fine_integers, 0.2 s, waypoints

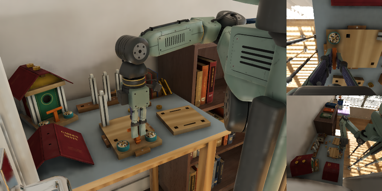R 479 162 68, 0 0 -100, 100 -1 0, 11. Base. Camera -29 385 432, 82 -40 -41, -46 -89 -4
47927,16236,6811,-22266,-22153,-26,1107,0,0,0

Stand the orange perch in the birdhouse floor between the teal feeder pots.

47922,16249,6217,-22270,-22152,-28,0,4,-14,-1
